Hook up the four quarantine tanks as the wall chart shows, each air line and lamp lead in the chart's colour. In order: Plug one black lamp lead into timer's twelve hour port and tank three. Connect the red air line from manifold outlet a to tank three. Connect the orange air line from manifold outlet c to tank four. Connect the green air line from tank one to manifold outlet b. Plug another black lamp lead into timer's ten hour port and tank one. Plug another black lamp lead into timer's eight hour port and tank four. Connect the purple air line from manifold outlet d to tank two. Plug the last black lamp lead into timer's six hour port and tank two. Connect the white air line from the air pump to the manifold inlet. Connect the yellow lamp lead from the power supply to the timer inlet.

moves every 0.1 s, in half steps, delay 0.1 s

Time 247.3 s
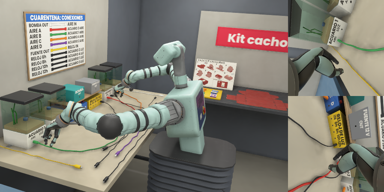C517 R467648715505591541400503507009t512524604i513554605m506536562e560590708 L400649521482592465589501455009t513476604i513445605m505464562e478597469

R530508543495522503500 L500506469501494498500
R522504535498518501500 L498500475500494500500
R518502526498514501500 L501500482502496501500
R514500518499508502500 L501500488
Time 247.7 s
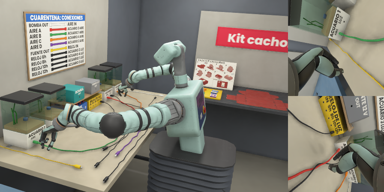C517 R473650724510592537403501523009t512524604i513554605m506536562e564590709 L400650514484592465591500459009t513476604i513445605m505464562e480596468

R510498511500506500500 L502498492500498500500
R505498503 L501498496
R502498501500500500500 L501498498
R501498498
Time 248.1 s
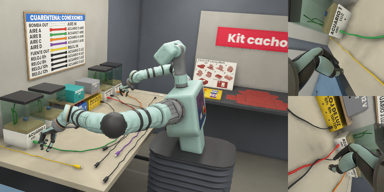C517 R475650726511593536404501526009t512524604i513554605m506536562e564590709 L400650513485593466592500460009t513476604i513445605m505464562e480596467

hold
hold
hold
B497499500
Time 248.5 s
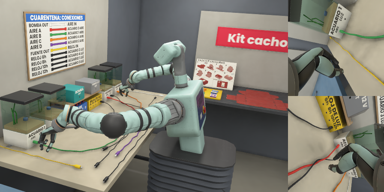C517 R474651726510593536403501526009t512524604i513554605m506536562e564590709 L400650513485593465592500460009t513476604i513445605m505464562e480596467

B488495500
B477491500
B466487500
B456483500
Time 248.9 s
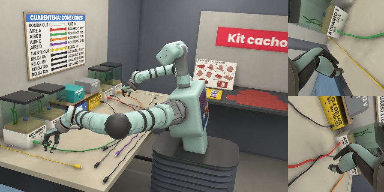C517 R484651726511593536403501526009t512524604i513554605m506536562e575590709 L409651513485593466592500460009t513476604i513445605m505464562e491596467

B449480500
L504496501 B444478500
B443478500
B445478499
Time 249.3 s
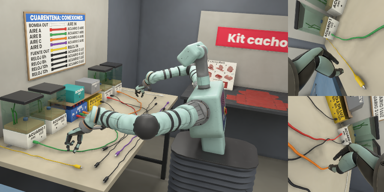C517 R511650727510593536403501526009t512524604i513554605m506536562e600590710 L436650514485593465592500460009t513476604i513445605m505464562e516596468

B449480499
B456483500
B465487500
B476491500
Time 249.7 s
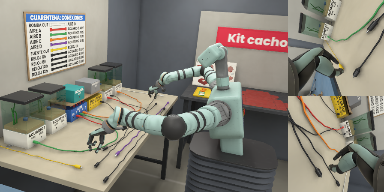C517 R532650728510593536403500526009t512524604i513554605m506536562e621590710 L457650515484592465592501460009t513476604i513445605m505464562e537596469

B489495500
hold
hold
hold
